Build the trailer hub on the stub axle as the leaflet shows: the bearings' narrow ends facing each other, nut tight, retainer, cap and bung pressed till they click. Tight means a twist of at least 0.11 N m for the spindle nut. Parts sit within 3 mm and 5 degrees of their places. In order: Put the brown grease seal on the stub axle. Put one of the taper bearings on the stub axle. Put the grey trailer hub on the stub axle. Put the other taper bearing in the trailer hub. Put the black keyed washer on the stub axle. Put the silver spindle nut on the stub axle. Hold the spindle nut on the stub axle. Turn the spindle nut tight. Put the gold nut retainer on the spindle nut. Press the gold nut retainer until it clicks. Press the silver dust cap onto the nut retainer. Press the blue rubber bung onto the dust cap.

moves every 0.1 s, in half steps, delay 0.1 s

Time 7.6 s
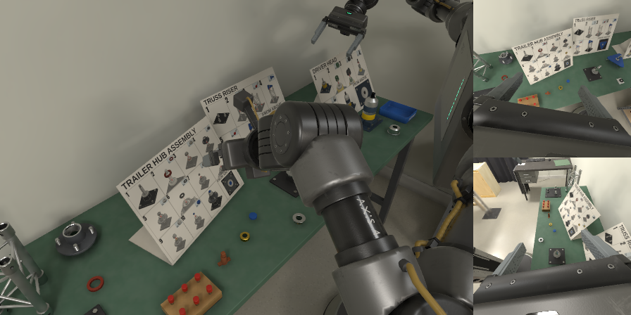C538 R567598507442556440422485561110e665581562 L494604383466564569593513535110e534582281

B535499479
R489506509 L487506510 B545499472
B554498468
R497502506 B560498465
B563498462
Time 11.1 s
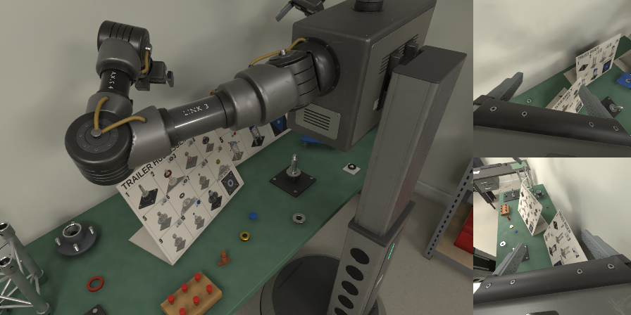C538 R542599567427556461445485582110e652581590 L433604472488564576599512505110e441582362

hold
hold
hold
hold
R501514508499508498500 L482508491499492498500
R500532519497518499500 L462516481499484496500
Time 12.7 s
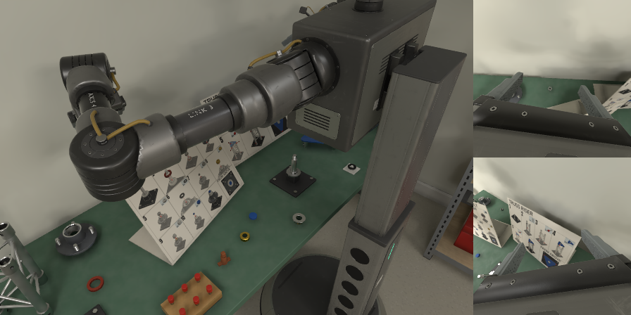C538 R543631588421560507504494600110e660587585 L396621450460571558581498559110e446582354

R507552559496542495500 L442550426496460489500
R508544563494542494500 L448550425497460491500
R508534563492542494500 L453554423497460491500
R508526563490540495500 L460558423497462491500
R511520566490540495500 L469562426499462490500
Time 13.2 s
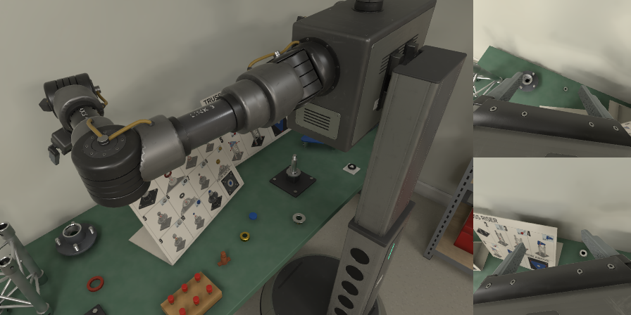C538 R545643603430565530538499592110e657592586 L382634431450577541556493582110e448581351

R512516568489540493500 L477568430498462488500
R512516568489542493500 L485572435496460489500
R509516566490542495500e458502518 L491578440496460489500
R509520560490540495500e453506516 L499582446497462491500
R512528555489540493500e453512516 L507588449497462491500
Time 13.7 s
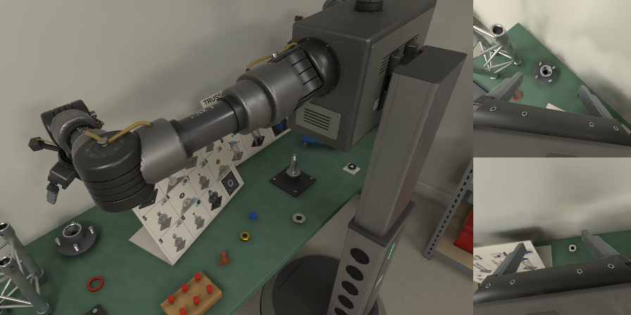C538 R547647619446571545568504573110e648595589 L378652415448582522525491596110e449583350

R512548549486538490500e446522514 L514592453497462491500
R511568545484536489460e443526512 L517592456496462489460
R509596533481532487460 L518594458498460488460
R508614518481528487460 L518594458498460488460
R508624506479526486470 L520594458496462489469
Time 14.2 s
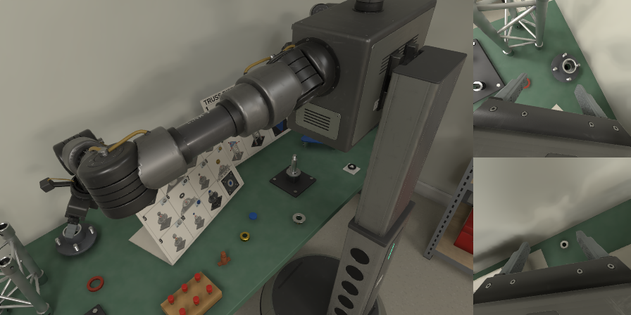C538 R550663630467581548587506549085e636600592 L381675404452587503491492599087e448590353

R506626500479524488500 L521594455497462491500e492540526
R505626496479524488500 L522594457497462491500e491542530
R507624496481524487500 L520592458497462491500
R506622498481524487500 L520590460496462489500
R506612498482520489500 L517584463497466491500
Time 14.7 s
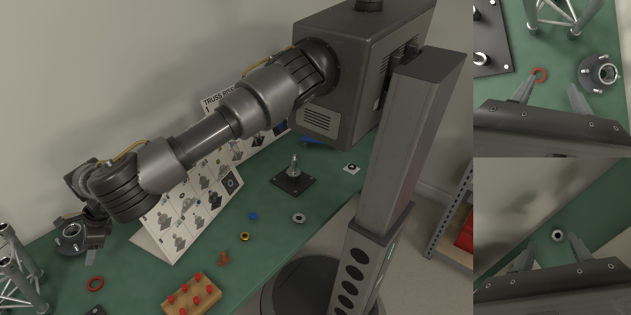C538 R551694630486592537596503529062e621613590 L386698393461591486459496591064e446601359

R504586499487516492500 L514564472497474492500
R503560497492512494500 L512544479498482494500
R501530497495506497500 L507520489499490498500
R501514497 L504508494
L501500497500498500500
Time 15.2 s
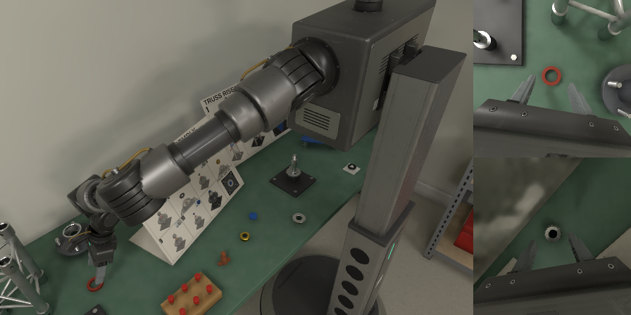C538 R552711630495595529598500518062e609621587 L389710388469593479444500583064e446610365

hold
hold
hold
L495516497
L489532493
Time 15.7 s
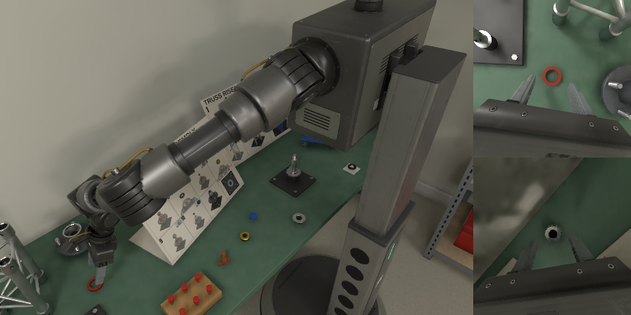C538 R552711630494595529598500518062e609621587 L389710387469593479443500582064e446610365

L489540491
L489536491
L489528493
L492522494500500500478
L495512497
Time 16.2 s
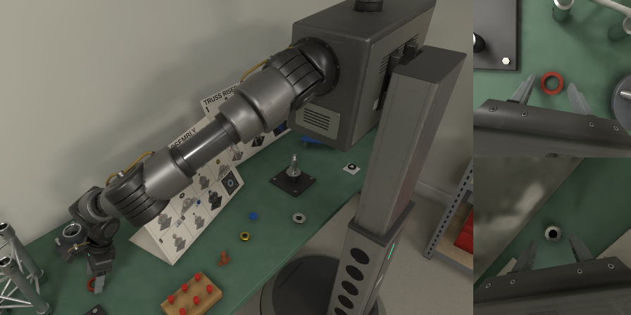C538 R552711630495595529598500518062e609621587 L386719385470593479443500582064e446615370

L498508501
hold
hold
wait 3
L506482498500506500500
L517462494500512500500
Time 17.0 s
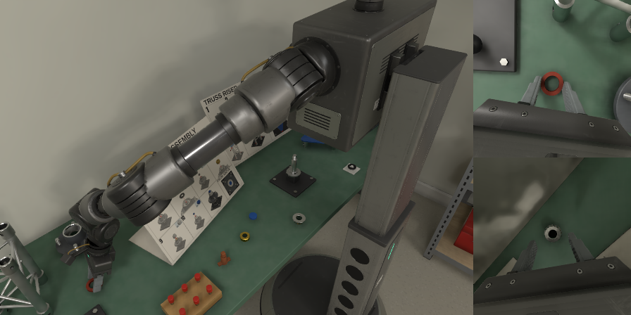C538 R552711630494595529598500518062e609621587 L386720385470593479443500582042e446616371

L544446488499518498500
L577446483501522497500
L597448487501528496500
L605450493499534496500
L603454506499540496500
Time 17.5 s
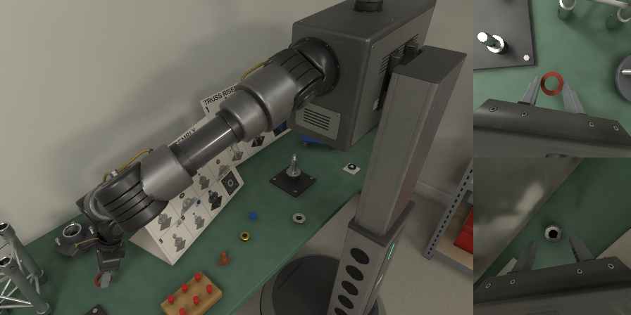C538 R552711630494595529598500518062e609621587 L398709383468593484457501590042e449603356

L602458515501542496500
L599462524501542496500
L597464531501540496500
L593470539501540496500
L587474547501542496500
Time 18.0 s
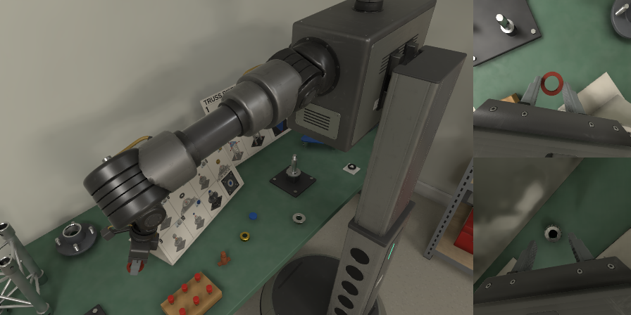C538 R552711630494595529598500518062e609621587 L423699387466594494490502599042e453588345

L583478555501542496500
L581480562503540497500
L580484570503540497500
L579486575501540497500
L574488579501540497500
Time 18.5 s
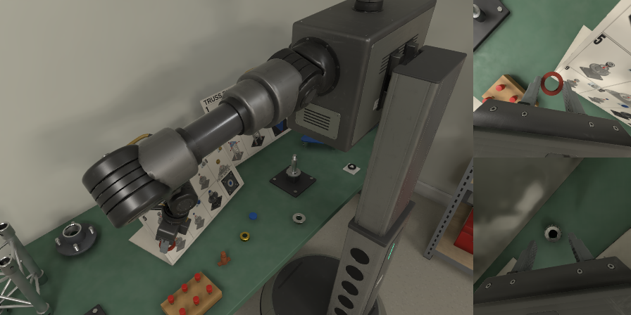C538 R552711630494595529598500518062e609621587 L444693401469595507525501597042e454587345

L574492583503540497500
L571494588503542497500
L572494590502540499500e472584568
L572496592502540499500
R501500502 L574498596502540499500e457588626
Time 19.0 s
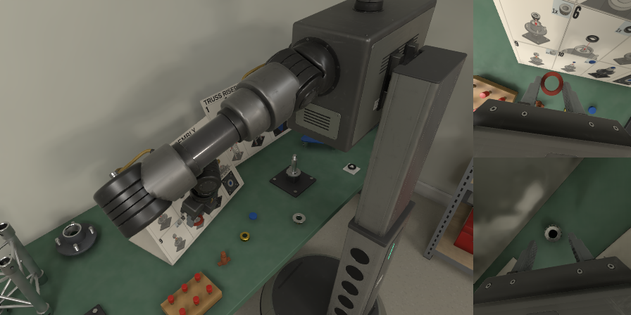C538 R552711630494595529598500518062e609621587 L462691421475595518556499583042e450603354

L574500596501540497500e449570660
L572498596502540499500e438538695
L563498582502536499500e443494704
L554498569500530500500e453472697
L548498558500526500500e478464682
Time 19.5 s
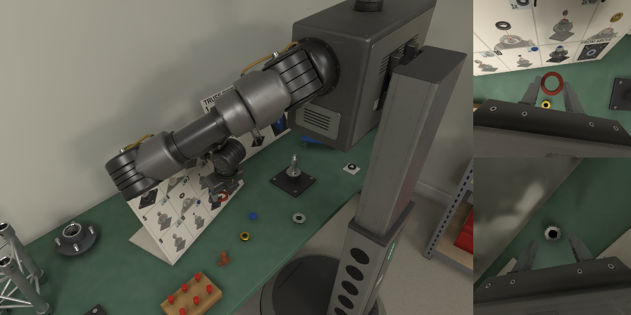C538 R552711630495595529598500518062e609621587 L480690444484595528581496559042e438616393

L560498567500530500500e500464704
L572498577502536499500e526454721
L579496586503540501500e550456715
L583494586501540502500
L590492580501540502500
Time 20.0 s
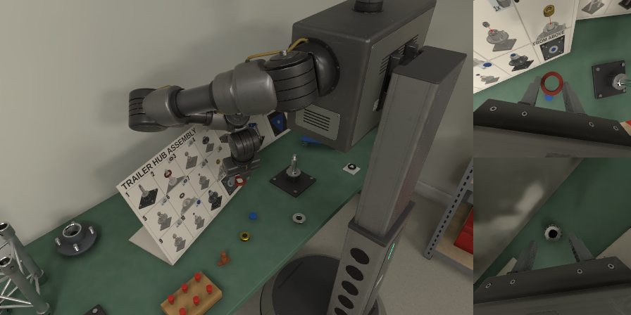C538 R552711630495595529598500518062e609621587 L495690462492594533594496534042e440607443

L593490572503540501500
L596488567503542501500
L597486565502542499500e574482583
L600484560503540501500e583468591
L604482554503540501500e590470582
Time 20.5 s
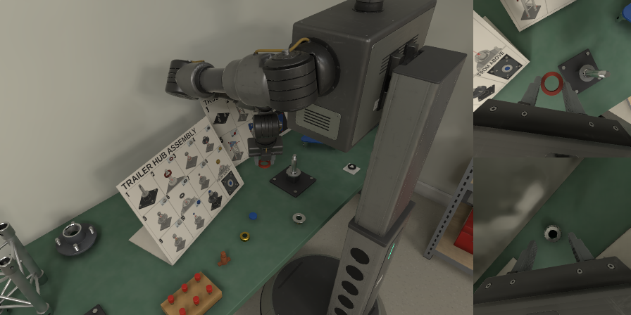C538 R552711630494595529598500518062e609621587 L518687480502593535600498500042e460603474

L605480543503538501500e590478569
L599480533503536501500e586484556
L571492519501526502500e562498534
L543506509501516502500
L518512504
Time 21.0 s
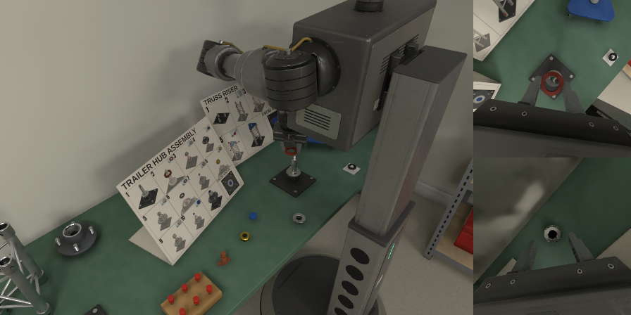C538 R552711630494595529598500518062e609621587 L542683490511593535595500469042e481598491

hold
L500504500
hold
hold
hold
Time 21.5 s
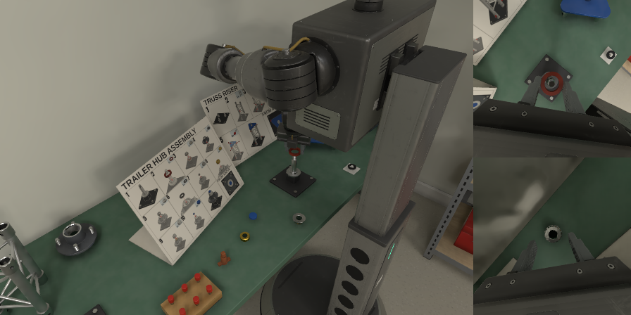C538 R552711630494595529598500518062e609621587 L544685491512593535594500467042e482600491

hold
L501512496
L500526494
L501544496
L499556498e467578452
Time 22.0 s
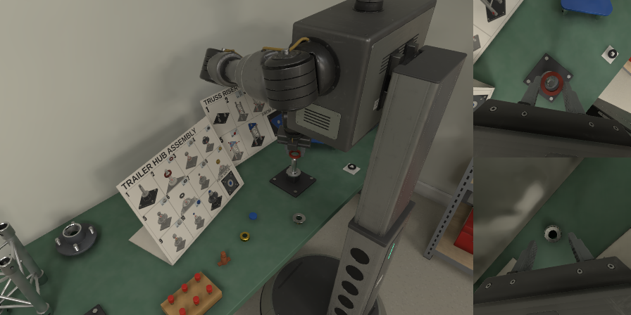C538 R552711630494595529598500518062e609621587 L544688490512593535594500467042e482603490

L499564498e459596433
L499566498
L499558498
L500546500502500499496
L500530500502500499509
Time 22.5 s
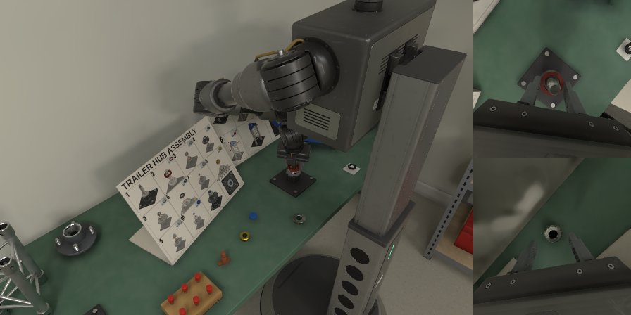C538 R552711630494595529598500518062e609621587 L544704490512593535594500467044e475622477

L500522500
L499512498
hold
L500500500
L500500500500500500509
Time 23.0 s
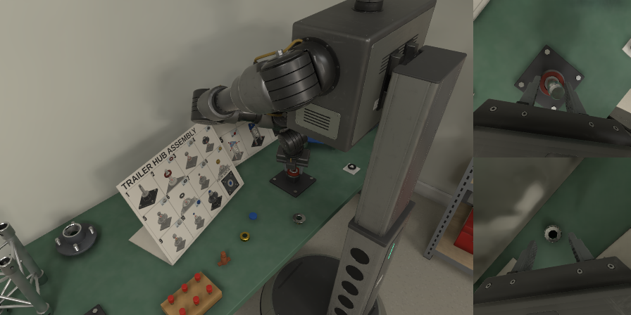C538 R552711630494595529598500518062e609621587 L544708490512593535594500467045e473626472

hold
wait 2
R500516506500502500500 L500500500498500501510
R499532511
R499538511 L500500500500500500500
R499532509 L500498500
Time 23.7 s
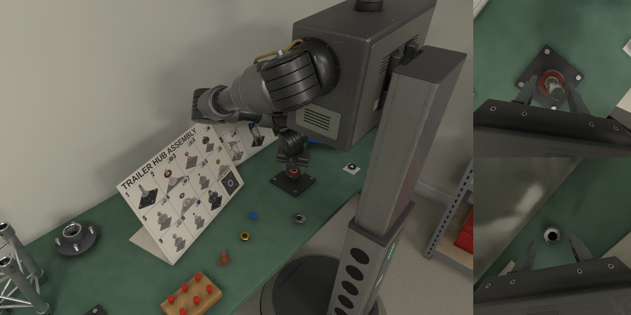C538 R552714631495595529598500518062e607622586 L544708490512593535594500467055e473626472

R499528509 L500484500
R500524506502500499477 L502464499
R499516504 L502442499
R501508504 L500430500
L500424500
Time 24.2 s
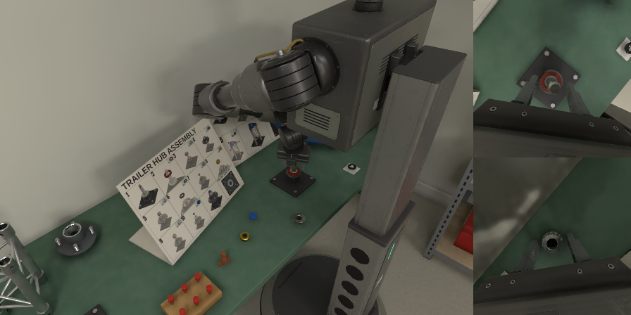C538 R552721633495595530598499517048e603625584 L544701490512593535594500467055e474622476

R500502500 L500430500e533424561
L501444502e530430551
R499502498498500501495 L499462503e521442537
L498480501e514462523
hold
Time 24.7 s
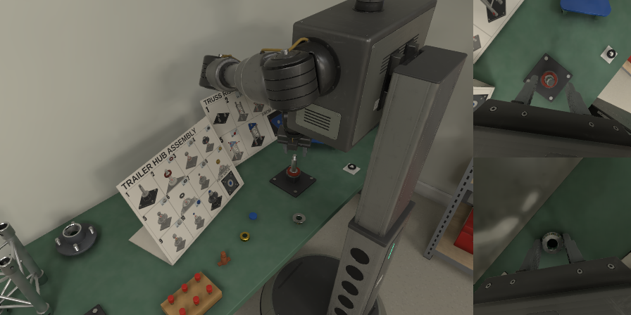C538 R552721633495595530598500518042e603625584 L544686490512593535594500467055e481606488

hold
hold
R501478497500496500500 L479488501500496500500
R501452497500492500500 L456474502500490500500e466452499
R503416497500486500500 L427460503500484500500e446420490
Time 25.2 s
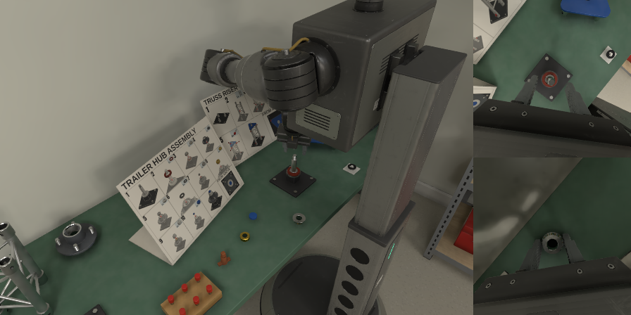C538 R552720633495595529598500518042e603625585 L543685490512593535595500468055e481603489

R506398487497480499500 L410450502500482500500
R507384477497472497500 L399444502500480500500
R504382467497466497500 L395442501500478500500
R500384456495462497500 L393442502500478500500
R499390446495460497500e534438520 L393442501500478500500
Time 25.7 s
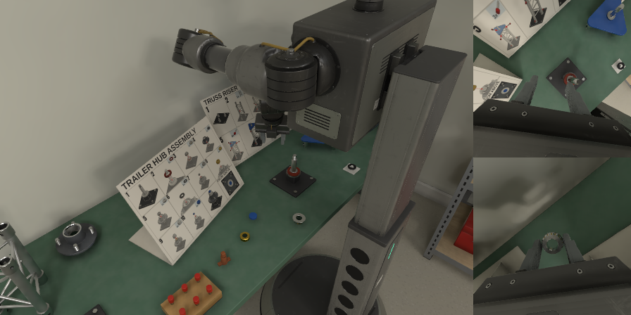C538 R553696629490596527593499537042e616613591 L521672491506593536599500483055e462584481

R495402434495458497500e526430521 L395442501500478500500
R492414425496456499500e520422521 L393444501500478500500
R489428415496456499500e512424517 L394444503500478500500
R486440408496458499500e504430513 L396442503500478500500
R484450400496458499500e493436511 L394442503503476501500
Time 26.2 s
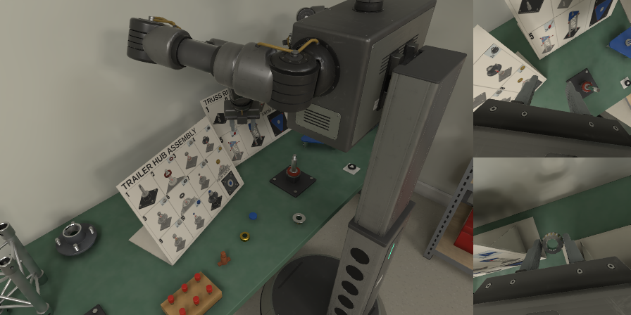C538 R552673613483596520574499567042e623597596 L495658491500593537600500502055e441569455

R483462396496458499500e484440509 L395444501501478502500
R483472390496458499500e477454508 L392448498500476500500
R481480384496458499500e470474506 L391450494500476500500
R480488380496458501500e461488502 L389458488500476500500
R479496378496456501500e450488502 L386462485501478502500
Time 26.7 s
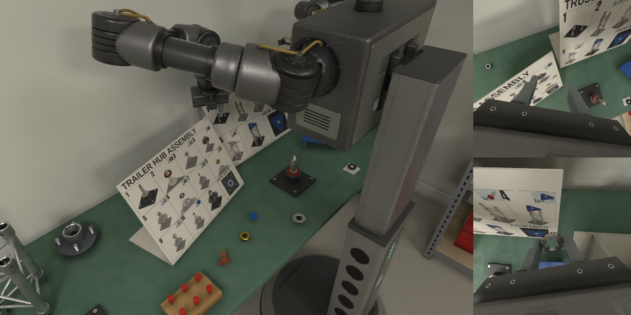C538 R547664587478597511546501589042e619584598 L469645491492593536598500522055e432558428

R480502376496456501500e439492501 L384470479501478502500
R482508375496458501500e430502498 L384476475501476502500
R484514375499460503500 L384482469500476500500
R484518375499460503500 L385486464500476500500
R486522374499458503500e396520479 L384494462500476500500
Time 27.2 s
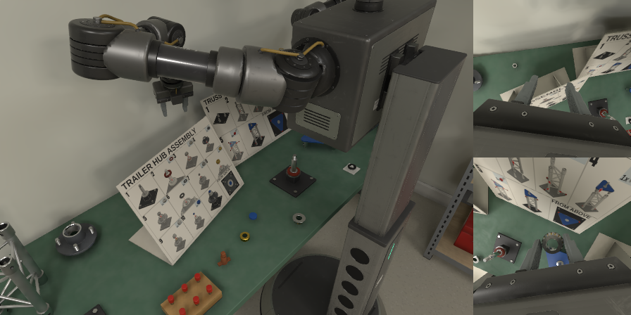C538 R543665557474597500512503599042e603584597 L440638486485593534592500540055e431556408

R489524377499460503500e390512473 L388498459501478502500
R492528380499460503500e389522463 L387500457501478502500
R495530377499460503500e388540453 L386502455501478502500
R498532379499458503500e386538441 L390506454501476502500
R502532379501458504500e378532429 L393514451501476502500
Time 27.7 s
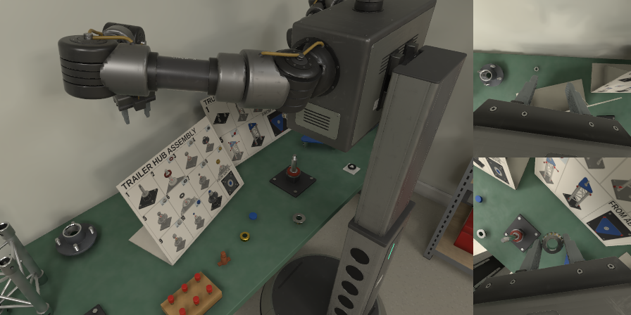C538 R540672527474596491478503597042e576591590 L412637476479593531582500557055e431560395

R504534383501458504500e386534422 L398526445500474500500
R509534386501460504500 L403538441500474500500
R512534395501460502500 L414552436501474502500
R514532407501464502500e430540416 L424562435501474502500
R510530436501474502500e452520438 L436572435499474503500
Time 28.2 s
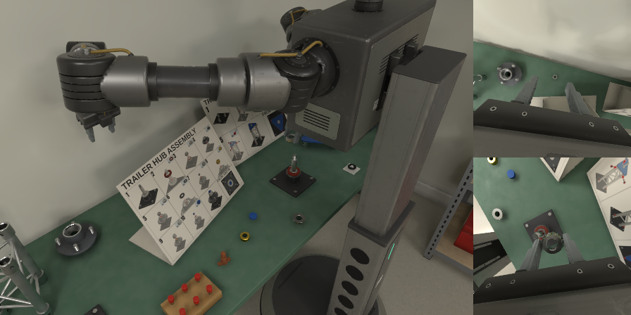C538 R541680498476595483445501584042e550601570 L387644463473593526568499573055e431565391

R509528463501486502500e475516464 L446580433499474503523
R504520486e499518490 L457588434501476502500
R503510497 L465594433501478502500
R501502502500500500500 L470594434501478502500
L472594433501478502500
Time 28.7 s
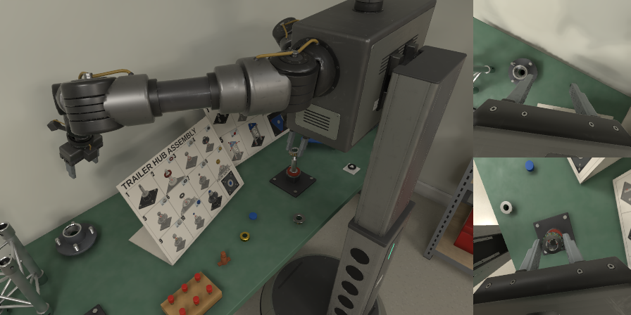C538 R543686489477595480435500576042e544606561 L374664446467592520551500586078e431576387

L472596433500478500500
L470596434500478500500
L472590440501478502500
L475584443501480502500
L482564458501484502500
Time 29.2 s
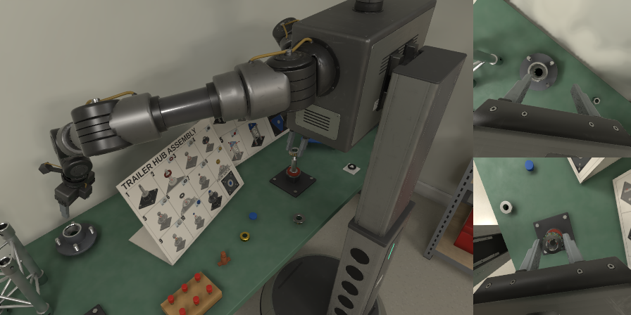C538 R543686489477595481435500576042e544606562 L366688429464592513534500594078e431588388

L488544470500490500500
L492524484500494500500
hold
L500504500
hold
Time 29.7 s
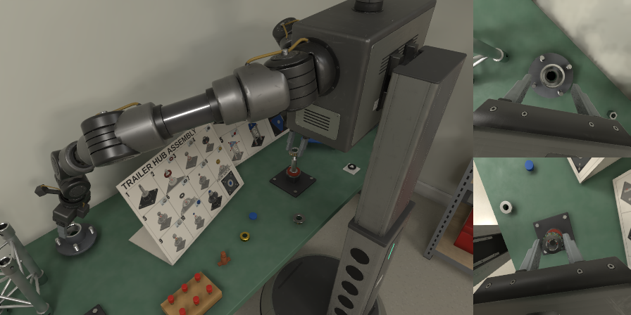C538 R543686489477595481435500576042e544606562 L363698422463592510526500596078e432596390

L502500499
hold
hold
hold
R503510501
R504522501
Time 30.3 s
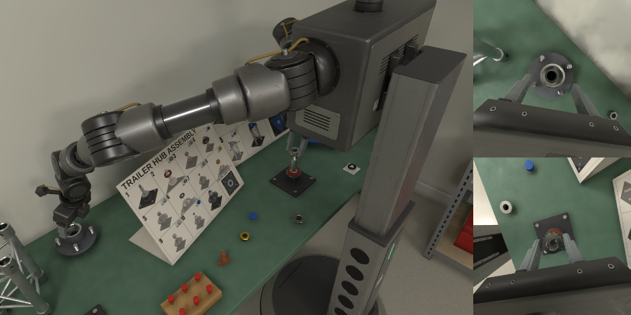C538 R543686489477595481435500576042e544606562 L363698422463592510526500596078e432596390

R504534501
R503540501
R501552502
R500560500
R500558500
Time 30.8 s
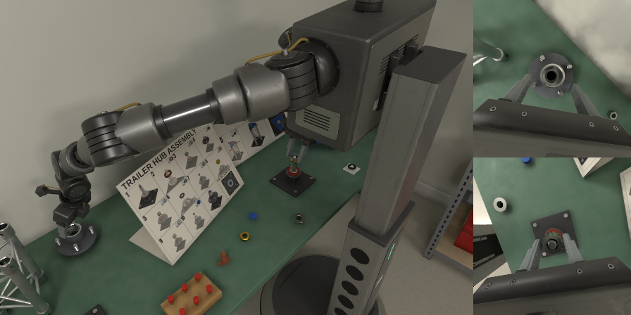C538 R543695489477596481435500576042e551616564 L363698422463592510526500596078e432596390

R500548500
R500534500
R500524500
R500514500
hold
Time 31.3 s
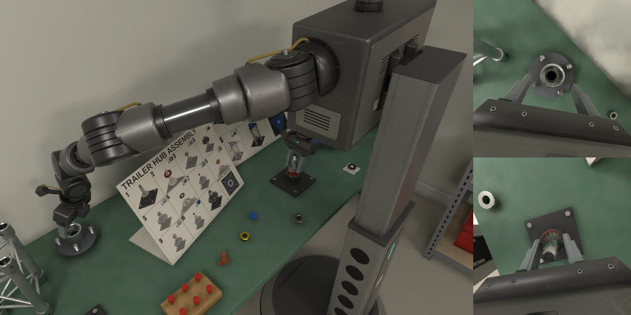C538 R543706489477595481435500576042e560626566 L363698422463592510526500596078e432596390

hold
hold
R501502502500500500512 L497514503
L491528505501498502500
L489534506
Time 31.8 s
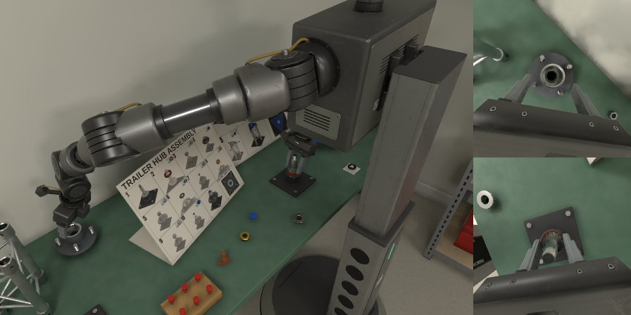C538 R543706489477595480435500576042e561626566 L363699422463592510526500596078e432597391

R500496500 L489530504
R501474497 L490526501
R501450497 L491526503
R500426500e435430488 L490524501
R500412500 L492522503500500500471
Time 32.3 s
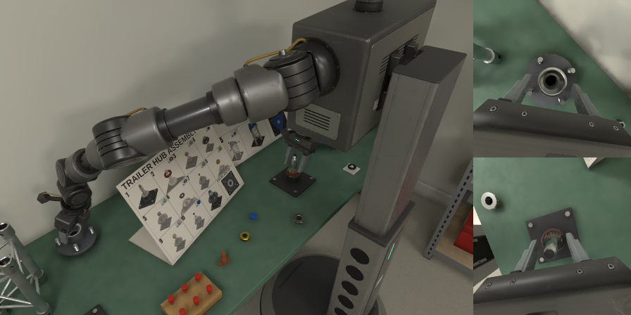C538 R543702489477595480435500576054e558623566 L360706423462592510526500597078e433604398

R501420502 L494514502
R500442500
R502468499 L500500500
hold
hold
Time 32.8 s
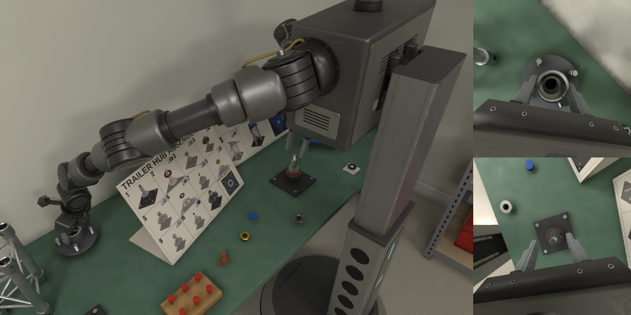C538 R543686489477595480435500576054e544607562 L359710424462592510526500597058e434608402

hold
hold
hold
R499494515500508500500 L504476505500504500500
R498488532501518502500 L508452512500510500500
R499482553501530502500 L521422531501514502500
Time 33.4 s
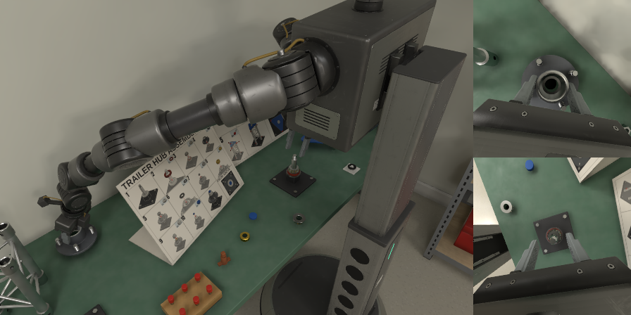C538 R543685490477595481436500577054e544606562 L359709424463592510526500596058e434607401

R502480565501536502500 L537404549501518504500e485414448
R505480574499540503500 L553388565503522501500
R504482577499542503500 L559388569503524501500
R500486578501542502500 L559394569503526501500
R498490577501542502500 L559402569503528501500
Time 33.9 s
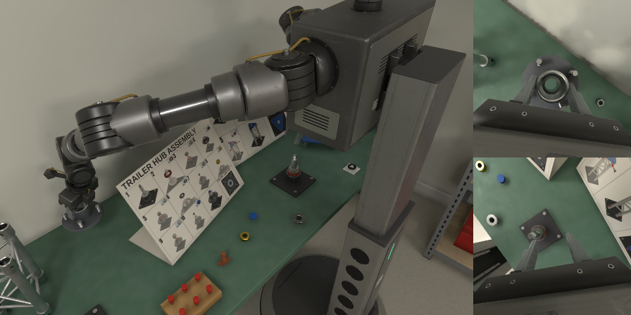C538 R542681505471595488462500593054e552598573 L368690435465592515541500591058e431589390

R498494577501542502500 L558404567503528501500
R500498578501544502500e552478544 L561404570503530501500
R502506577501542502500e552484537 L567402570503530501500
R504514575501542502500 L570402572503532503500e499454503
R502524571501542502500 L571406569501532504500e499458504
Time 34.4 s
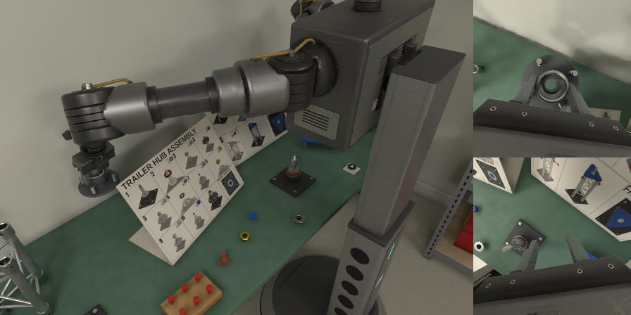C538 R541680524468595500498500600054e564592583 L383669450470592524562500579058e431577386

R501530567501542502500 L573410569503534501500e499456511
R502538563501542502500 L579414567503534501500
R502544558501542504500 L583416565503534501500
R504548556501542502500 L589420565503536501500
R502546552501538502500 L593424564503536501500
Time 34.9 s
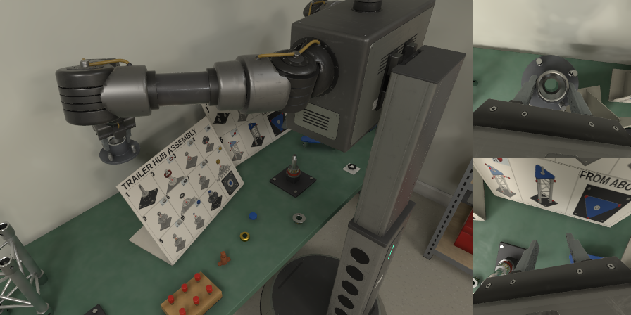C538 R541688541469594512533499594054e577596589 L401650466477592531581500558058e431567388

R503536541501530502500 L596430561503538501500e500466532
R502526527501520502500 L601436557503538501500e501462535
R502512514501510502500 L609444555503540501500e501464535
L614450551503540501500e500470540
R502500499500502500500 L618460545502538499500e502470544
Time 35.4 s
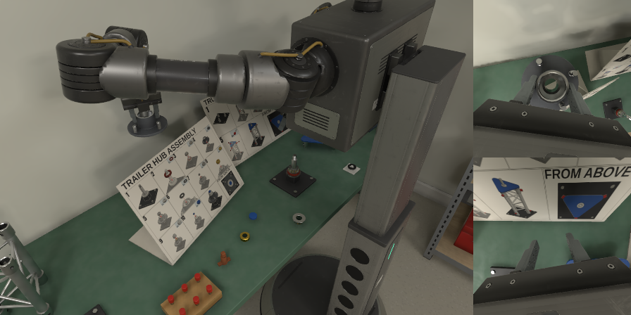C538 R541696550471594519554500584054e582602590 L424637480488592537595501530058e431559395

R502500499 L619470543502538499500e502474550
L624482537502538499500e501482554
L624490531502538499500e503486560
L624498524500536500500e502490565
L623506521500534500500e505494572
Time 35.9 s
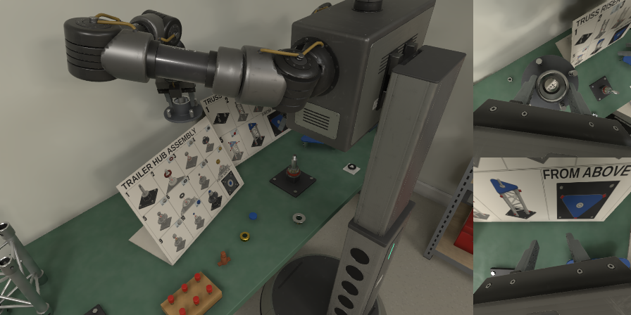C538 R541697550472594519555500584054e582602590 L453633490500592539600500498058e431555407

L623514516502532499500e509498579
L622522512502530499500e511502585
L618528507500528500500e514510592
L620532505500528500500e519516601
L616538502499526498500e526524605
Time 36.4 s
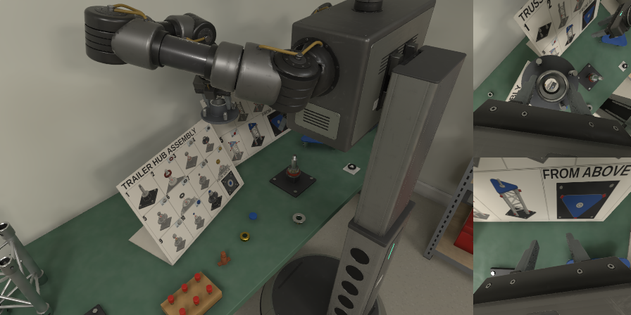C538 R541696550472594519555500584054e582602590 L482639494510592538596501472058e433556428

L615542498499524498500e537530612
L612544495500522500500e544534614
L612544495502522499500e552540613
L609548493499522498500e562550612
L607550492499522498500e569548606
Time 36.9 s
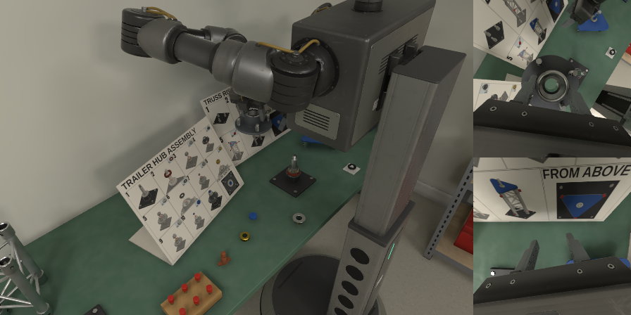C538 R541697550472594519555500584054e582602590 L510651494518592535588501453058e442565457

L606554488500520500500
L603552487500518500500
L597552487499516498500
L587548488499516498500
L560542491500510500500
